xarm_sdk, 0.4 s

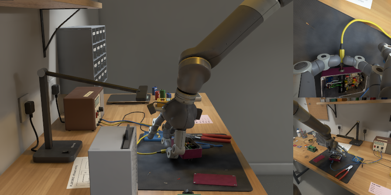R 387 560 891, 30 7 -95, 84 -49 23, 3, tips 0 -15 158, 30 94 176, 0 11 160, -30 95 177. Camera -304 1285 1289, 71 -66 -22, -68 -73 -2
arm.set_servo_cartesian([386.7, 560.2, 891.4, 166.3, -11.9, 62.6])
arm.set_gripper_position(19)
arm.move_thumb(0.0, -15.4, 157.7)
arm.move_index(30.3, 94.3, 176.0)
arm.move_middle(0.0, 11.4, 160.0)
arm.move_ring(-30.3, 94.9, 176.7)

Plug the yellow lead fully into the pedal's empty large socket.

arm.set_servo_cartesian([386.4, 559.1, 890.7, 165.0, -7.3, 61.6])
arm.set_gripper_position(24)
arm.move_thumb(0.0, -17.0, 157.8)
arm.move_index(30.3, 95.1, 176.0)
arm.move_middle(0.0, 12.7, 160.1)
arm.move_ring(-30.3, 94.8, 176.8)
